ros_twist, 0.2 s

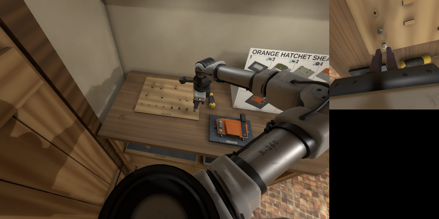R 701 -204 62, 1 -1 -100, 97 -26 1, 13. Base. Camera 244 -6 640, 61 -5 -79, -9 -100 0

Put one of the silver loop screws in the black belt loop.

twist: {linear: {x: -0.003, y: 0.000, z: -0.054}, angular: {x: 0.04, y: 0.00, z: 0.01}}
gripper: {position: 0.013}
cmd_vel: {linear: {x: 0.000, y: 0.000}, angular: {z: 0.00}}
